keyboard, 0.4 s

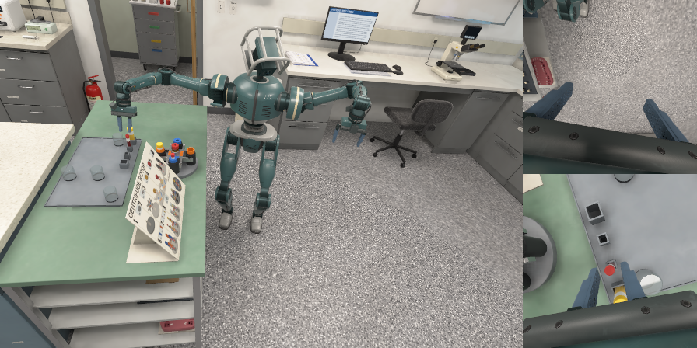R -586 892 1270, 1 94 -34, -100 0 -3, 33. L 514 749 1163, 0 100 0, 99 0 -10, 110. Base. Camera 1034, 9 65 75, 99 -13 0

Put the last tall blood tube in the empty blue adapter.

R> a1 f1 w1
